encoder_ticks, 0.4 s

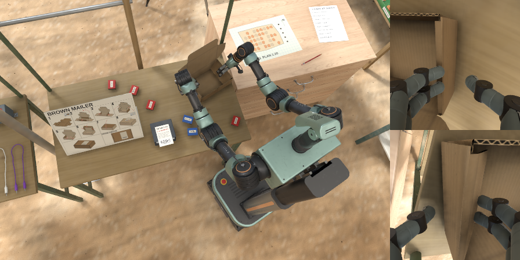R joints 45 -5 65 15 -98 -89, 662 -116 39, 17 33 -93, -14 94 31, 51, tips 0 -35 145, 12 36 147, -12 31 146. L joints 49 -5 66 13 -110 -78, 645 132 82, 7 -27 -96, -5 96 -27, 27, tips 0 22 145, 12 -22 147, -12 -21 147. Torso joints 695. Base. Camera 40 595 1601, 24 -22 -95, -54 -84 6
2555,1988,2791,2219,931,1032,51,0,-35,145,12,36,147,-12,31,146,2607,1990,2804,2194,796,1162,27,0,22,145,12,-22,147,-12,-21,147,695,0,0,2048

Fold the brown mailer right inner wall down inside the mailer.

2554,1973,2796,2203,927,1039,47,0,-31,146,12,34,147,-12,32,147,2599,1985,2796,2177,809,1157,28,0,23,145,12,-23,149,-12,-21,147,694,0,0,2048
